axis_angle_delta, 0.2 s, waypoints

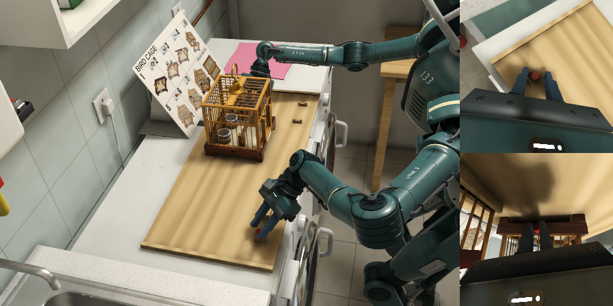R 639 -124 898, 13 65 -75, -98 -2 -19, 12. L 475 367 903, 48 43 -76, 67 -74 0, 32. Base. Camera 220 1127 1852, 29 -70 -65, -95 -30 -9

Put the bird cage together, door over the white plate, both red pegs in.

right position: -0.1 0.1 0.0; rotation: 0.99 -0.10 0.09 0.1; gripper: 0.8
left position: 0.1 0.1 -0.3; rotation: -0.83 -0.18 -0.53 0.1
base: 0.0 0.0 0.0
